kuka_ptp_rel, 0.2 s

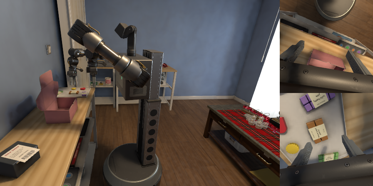R joints 100 65 -95 104 -80 11 143, 494 -418 104, 11 23 -97, 20 95 25, 78. L joints 127 -5 -90 119 -68 30 -140, 314 -41 223, 0 0 -100, 0 100 0, 110. Torso joints 652. Base. Camera 353 1072 569, -31 -88 -36, -95 32 5

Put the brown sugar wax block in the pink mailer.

R: PTP_REL {A1 3.51, A2 -5.08, A3 -9.82, A4 -0.32, A5 -0.11, A6 -2.88, A7 0.60}
R: GRIP(78.0)
L: PTP_REL {A1 -0.05, A2 -0.26, A3 0.00, A4 0.00, A5 0.01, A6 -0.14, A7 0.21}
SET_torso({t1 1.3})
